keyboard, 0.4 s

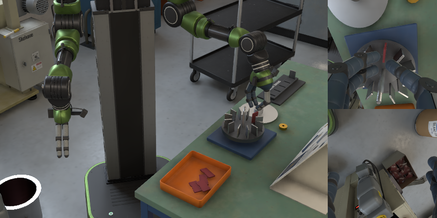R -343 1011 1299, 1 96 -27, 11 -27 -96, 126, tips 0 -75 146, 12 74 147, -12 74 147. L 334 953 1460, -6 100 7, 57 9 -82, 8, tips 0 13 145, 12 -12 147, -12 -12 147. Base. Camera 1084, 0 55 83, 100 0 0

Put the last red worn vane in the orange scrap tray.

L> f1 x1
